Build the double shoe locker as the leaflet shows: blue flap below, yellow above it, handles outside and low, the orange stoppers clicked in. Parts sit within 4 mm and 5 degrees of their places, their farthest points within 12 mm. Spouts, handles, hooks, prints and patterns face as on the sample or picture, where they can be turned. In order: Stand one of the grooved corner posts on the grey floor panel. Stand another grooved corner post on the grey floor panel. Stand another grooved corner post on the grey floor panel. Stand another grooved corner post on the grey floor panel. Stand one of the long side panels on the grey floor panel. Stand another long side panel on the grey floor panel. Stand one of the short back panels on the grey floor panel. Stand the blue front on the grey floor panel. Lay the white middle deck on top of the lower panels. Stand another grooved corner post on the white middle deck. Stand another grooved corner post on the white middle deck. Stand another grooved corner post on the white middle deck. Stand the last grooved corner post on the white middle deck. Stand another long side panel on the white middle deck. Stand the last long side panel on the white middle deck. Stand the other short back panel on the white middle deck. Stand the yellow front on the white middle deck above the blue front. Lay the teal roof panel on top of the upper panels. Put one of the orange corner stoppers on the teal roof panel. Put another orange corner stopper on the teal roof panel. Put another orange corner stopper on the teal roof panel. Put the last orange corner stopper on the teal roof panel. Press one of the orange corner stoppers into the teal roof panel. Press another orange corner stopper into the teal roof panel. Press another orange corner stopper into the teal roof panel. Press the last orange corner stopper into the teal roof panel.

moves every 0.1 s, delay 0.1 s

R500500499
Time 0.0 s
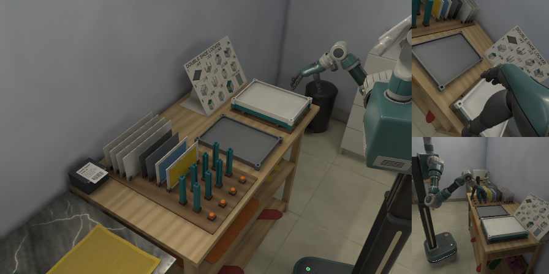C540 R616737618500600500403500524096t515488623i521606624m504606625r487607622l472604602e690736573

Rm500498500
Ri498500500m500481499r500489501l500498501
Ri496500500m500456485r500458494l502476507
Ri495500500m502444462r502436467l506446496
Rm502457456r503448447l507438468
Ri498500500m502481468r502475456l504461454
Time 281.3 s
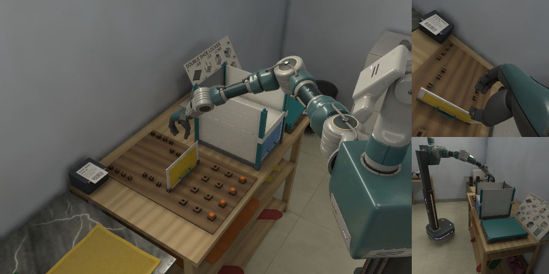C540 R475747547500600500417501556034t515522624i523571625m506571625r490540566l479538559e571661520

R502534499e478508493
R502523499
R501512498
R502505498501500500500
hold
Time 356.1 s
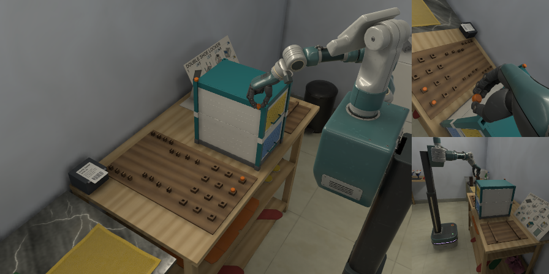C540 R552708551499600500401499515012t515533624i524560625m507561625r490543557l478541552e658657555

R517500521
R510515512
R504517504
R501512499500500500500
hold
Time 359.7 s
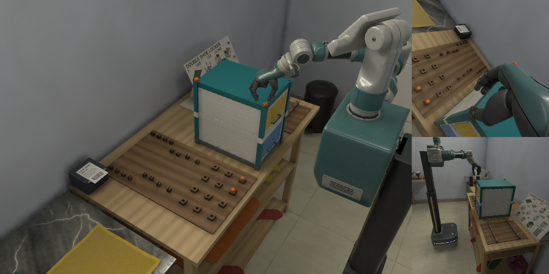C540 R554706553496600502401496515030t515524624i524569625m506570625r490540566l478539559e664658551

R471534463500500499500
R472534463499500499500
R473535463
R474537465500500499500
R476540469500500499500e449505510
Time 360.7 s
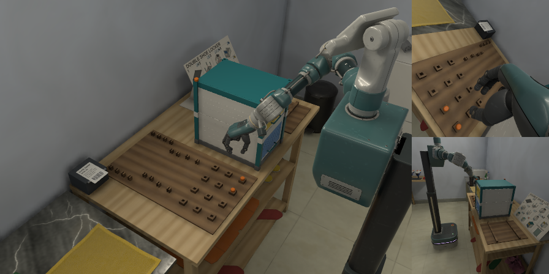C540 R530749523500600499401500515030t515524624i524569625m506570625r490540566l478539560e620665564

R499556497e487531494
R500556498e490533492
R501554499e491532491
R501548499e492528491
R500539499
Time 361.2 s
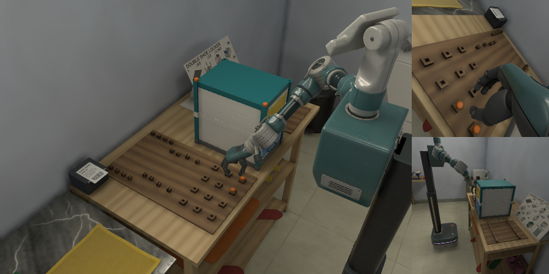C540 R530777522500600499401501515030t515524624i524569625m506570625r490540566l478539560e612682560

R500528499
R500518499
R501509499
hold
hold
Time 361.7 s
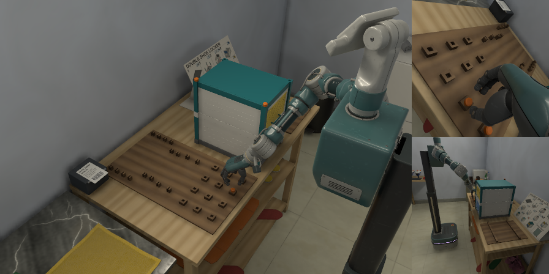C540 R530789522500600499401500515030t515524624i524569625m506570625r490540566l478539560e610690557

hold
R500506499
R499513499
R500518499
R500519499
R500516499501500500500
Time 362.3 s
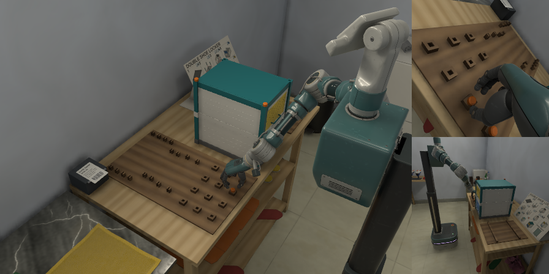C540 R530794522500600499401500515030t515524624i524569625m506570625r490540566l478539560e609693556

R500512498
R500506499
hold
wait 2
Rt500505500i500495500m500496500
hold
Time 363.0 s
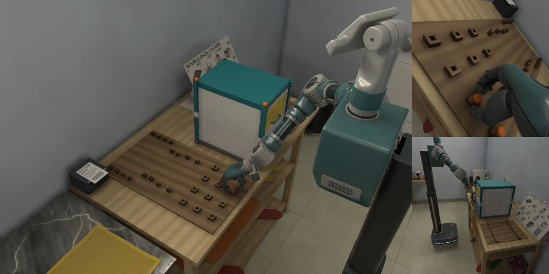C540 R530799522500600499401500515030t515524624i524569625m506570625r490540566l478539560e609697554

Ri500495500m500496500
Rt500504500i500495500m500496500
Rt500504500i500495500m500496500
Rt500504500i500497500m500496500
Rt500504500i499500499m500496500
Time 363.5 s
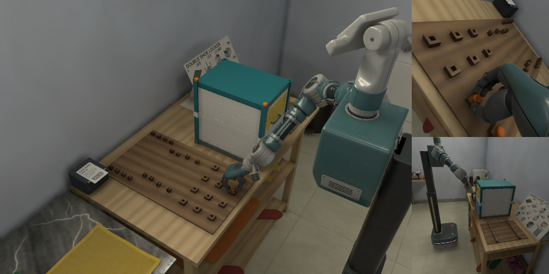C540 R529799522500600500401500515018t515531624i524563626m506564625r490540566l478539560e609697554

Rt500499500m500496500
Rt500502499i499497499m501500500
Rt500506498i499494499m500498499r500500499l501500498
Rr500500497
Ri500495499l501500497
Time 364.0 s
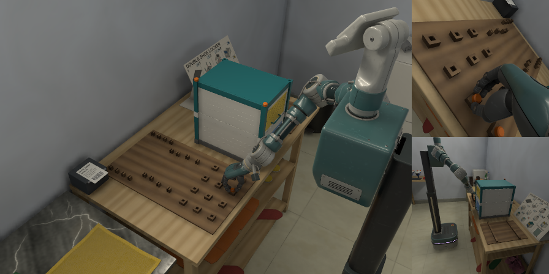C540 R529798522500600500401500515016t515532624i524563626m507562625r490540566l479539560e609697554

R501495498i500494499r500500497
R501488499t500505499r500500497l500500497
R500477499t500505499m500497499e502483508
R500467499t501506499r500500497l500501498e503477511
R500457499t501507498m500497499l500501498e505471513
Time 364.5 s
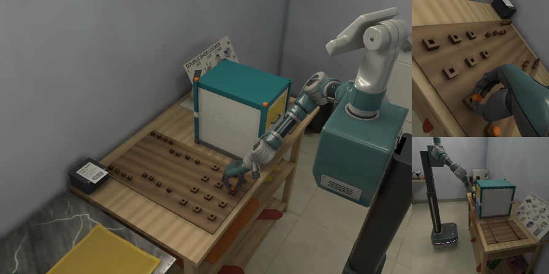C540 R530794522500600500401500515013t515534624i524561626m506562625r491540561l479539555e609694555

R500450498r499501498e509469513
R500445499e510466512
R501444498i499496499l500501499e511465511
R501443499r500501499e512466509
R500444498e511468507
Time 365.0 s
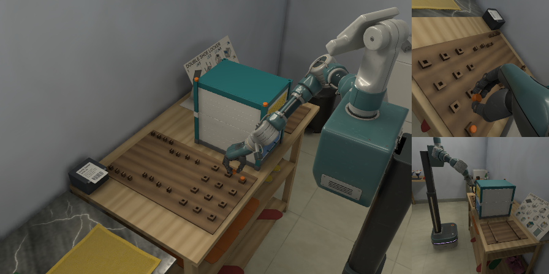C540 R530769523500600500401500515012t515534624i524561626m506561625r490541559l478540553e614678561

R500444498499500500500e512469505
R500444498e511470503
R500443499e514470503
R500444499e513472502
R502444501
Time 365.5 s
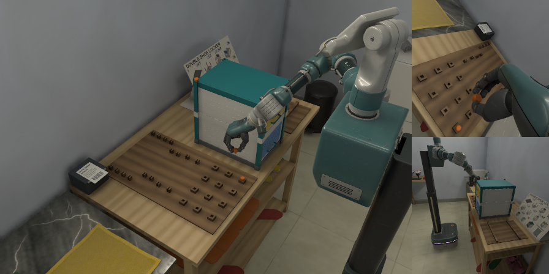C540 R530740523500600499401500515012t515534624i524561626m506561625r490542558l478541553e620663564

R505445505
R511449512
R518455521
R524465530
R529475537
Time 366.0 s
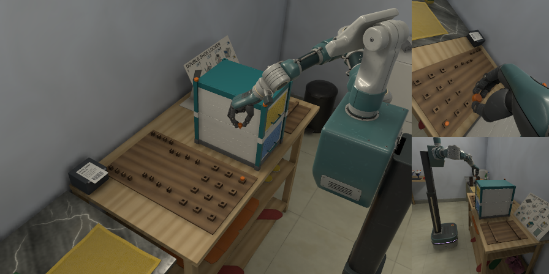C540 R534713528500600500401500515012t515534624i524561626m506561625r490542558l478541553e632653563

R531484541t502507498i499495498r500501499
R532490542
R532494543
R533494543
R533494543
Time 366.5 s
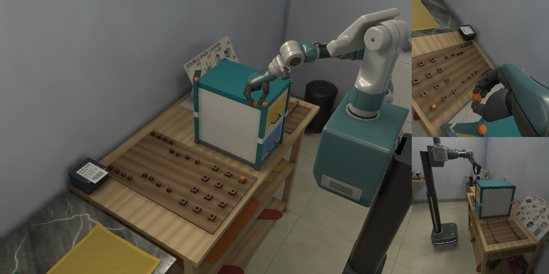C540 R550705550499600500401499515012t515534624i524561625m506561625r490542557l478541553e656656555

R533494543
R533494543
R533494543
R532494542e512507490
R532494542e509507492
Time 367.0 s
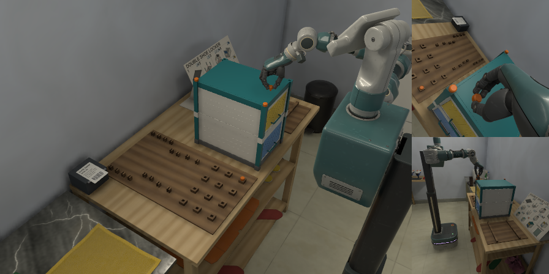C540 R566702574499600500401499515012t516534624i524561625m506561625r490542557l478541553e669660547

R533493543e506506495
R533493544
R533497542
R531502541
R526512533
